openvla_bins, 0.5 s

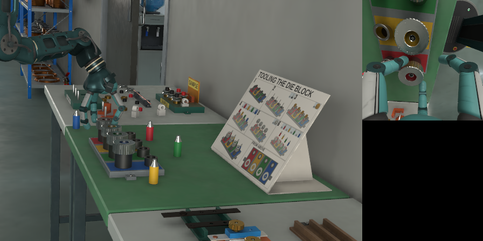R -242 4 1725, -6 97 23, -99 -9 9, 75, tips 0 -43 152, 41 24 152, -41 24 152. Base. Camera 1296, 6 -97 -23

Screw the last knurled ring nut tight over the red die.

137 126 143 132 63 113 135 128 125 128 128 128 128 128 128 128 128 128 128
